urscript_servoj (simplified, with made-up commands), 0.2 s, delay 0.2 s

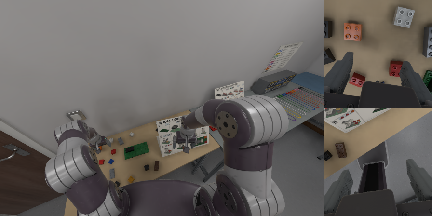R joints -13 3 19 126 0 32 13, 326 -128 268, 0 0 -100, 0 -100 0, 94. L joints 36 34 56 59 7 25 -24, 423 443 73, 12 2 -99, 32 -95 2, 81. Torso joints 837. Base. Camera 24 0 867, 72 -1 -69, -1 -100 0
right: servoj([-0.2218, 0.0464, 0.3357, 2.2032, 0.0023, 0.5561, 0.2199])
right: rq_move(0)
left: servoj([0.6367, 0.5868, 0.9764, 1.0336, 0.1220, 0.4358, -0.4174])
left: rq_move(34)
set_torso([0.837])
set_base([0.000, 0.000, 0.0000])

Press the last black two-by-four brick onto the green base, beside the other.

right: servoj([-0.2228, 0.0463, 0.3356, 2.2038, 0.0001, 0.5568, 0.2228])
left: servoj([0.7836, 0.9113, 0.7280, 0.7696, 0.0405, 0.6825, -0.4823])
set_base([0.000, 0.000, -0.0003])
